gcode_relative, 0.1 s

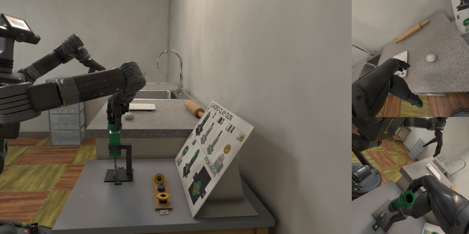R 400 -420 200, 0 17 -99, 0 99 17, 42, tips 15 15 124, 24 72 125, 6 71 125, -10 42 56, -22 42 51. L 436 -11 283, 0 0 -100, -100 0 0, 96, tips 15 12 123, 21 -106 124, 4 -106 125, -13 -107 122, -28 -104 102. Camera 157 -1300 437, 47 85 -23, 88 -48 3

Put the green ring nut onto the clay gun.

T1 G91 G1 X-0.3 Y0.9 Z-1.4 A-2.5 B0.4 C-0.1 S27.5
